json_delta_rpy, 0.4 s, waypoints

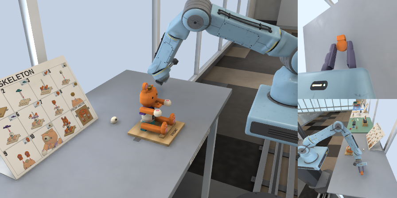R 634 -85 66, 21 -78 -59, -95 -2 -31, 26. Camera 103 1110 599, 41 -80 -44, -89 -46 0

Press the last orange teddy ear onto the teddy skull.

{"arm": {"position": {"x": -13.1, "y": 48.6, "z": 39.0}, "rotation": {"roll": 20.5, "pitch": -18.7, "yaw": -34.3}, "grip": 0.24}}
